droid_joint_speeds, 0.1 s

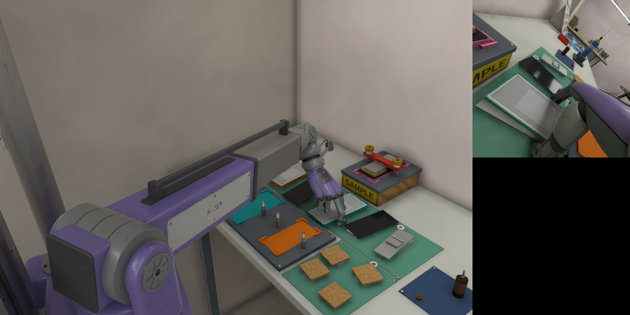R joints -38 79 223 -32 -98 120, 625 322 14, 0 0 -100, 16 -99 0, 88, tips 15 -4 122, 24 98 121, 6 100 123, -9 32 78, -18 32 71. Torso joints 703. Base. Camera 96 -514 766, 26 83 -50, 94 -34 -7

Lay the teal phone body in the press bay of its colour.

[0.00, 0.00, 0.000, 0.00, 0.00, 0.00, 0.11, 0.001, 0.026, 0.000, 0.000, -0.025, 0.003, 0.000, -0.024, 0.000, 0.000, 0.000, 0.000, 0.000, 0.000, 0.000, 0.000, 0.000, 0.000, 0.00]
